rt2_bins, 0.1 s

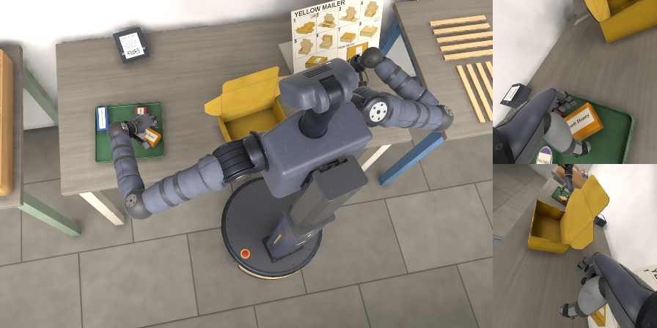R 303 -297 178, -2 0 -100, 56 83 -1, 49, tips 15 3 125, 15 90 126, 6 44 74, -10 40 66, -21 39 60. L 454 411 40, 0 0 -100, -57 82 0, 78, tips 15 0 124, 21 -93 125, 4 -94 125, -13 -94 122, -28 -95 107. Base. Camera -282 426 1534, 29 -20 -94, -42 -90 6

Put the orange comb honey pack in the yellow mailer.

0 128 128 128 128 128 128 126 128 128 128 128 128 128 128 128 128 128 128 128 128 128 128 128 128 124 128 128 128 46 128 128 128 128 128 128 128 128 128 128 128 128 128 128 128 128 128 128
